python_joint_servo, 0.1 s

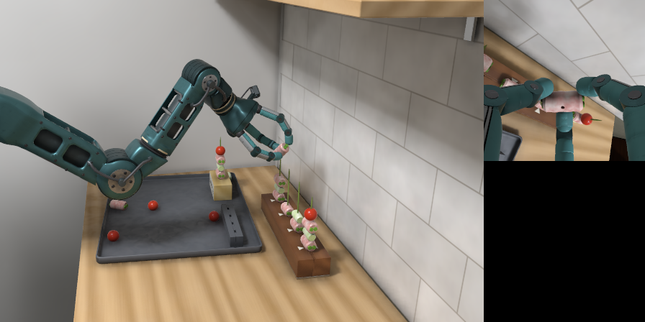R joints -9 45 98 15 -99 83, 702 64 214, 75 -30 -59, -6 -92 39, 29, tips 0 -22 152, 20 11 152, -20 12 152. Torso joints 633. Base. Camera 355 -980 587, 22 91 -35, 97 -24 1
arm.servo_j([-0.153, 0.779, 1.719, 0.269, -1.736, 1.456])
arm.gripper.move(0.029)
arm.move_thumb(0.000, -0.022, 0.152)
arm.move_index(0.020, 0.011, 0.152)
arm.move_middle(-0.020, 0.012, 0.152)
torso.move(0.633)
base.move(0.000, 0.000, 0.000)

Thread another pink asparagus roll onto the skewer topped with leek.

arm.servo_j([-0.063, 0.912, 1.542, 0.392, -1.755, 1.753])
arm.gripper.move(0.014)
arm.move_thumb(-0.001, -0.022, 0.151)
arm.move_index(0.017, 0.012, 0.151)
arm.move_middle(-0.016, 0.009, 0.150)
